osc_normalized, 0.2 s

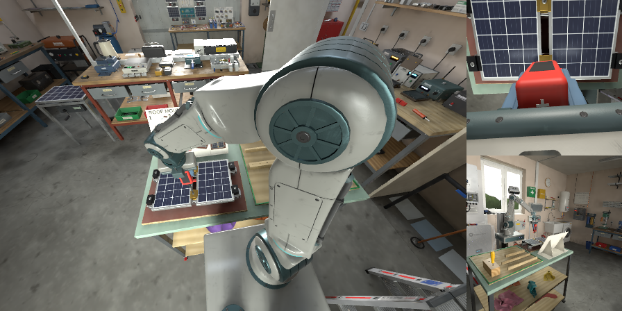R 355 261 246, 22 0 -98, 3 -100 1, 42. Base. Camera 0 137 737, 64 -11 -76, -17 -99 0

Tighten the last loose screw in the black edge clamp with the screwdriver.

[0.001, -0.011, 0.094, -0.006, -0.007, 0.031, 0.43, 0.000, 0.000, 0.000]
